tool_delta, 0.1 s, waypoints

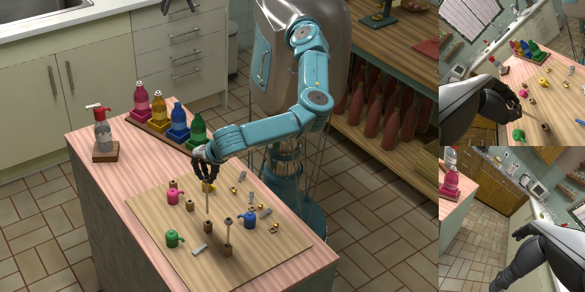R -165 973 2056, 0 100 0, -98 0 -20, 96, tips 15 -12 123, 21 106 124, 4 106 125. L -33 1004 1088, 0 100 0, 67 0 -75, 12, tips 15 -34 125, 24 -59 126, 7 -62 126. Base. Camera 2098, 0 63 77, 100 0 0

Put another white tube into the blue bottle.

R500500501 L519463480500499501488t501494499i500503499m500502500 B500499500
